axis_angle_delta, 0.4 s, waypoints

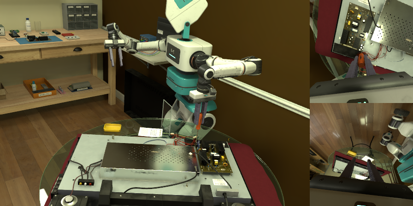R 480 -132 308, 0 57 -82, -100 -1 0, 46. L 230 563 216, 0 0 -100, 99 12 0, 23. Base. Camera 923 1664 888, -34 -84 -42, -94 35 6

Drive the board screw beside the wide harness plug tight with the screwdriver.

right position: 0.0 0.0 0.0; rotation: 0.35 0.35 0.87 0.2
left position: 0.1 0.0 0.1; rotation: 0.00 0.00 1.00 50.8; gripper: 0.0
base: 0.0 0.0 0.0
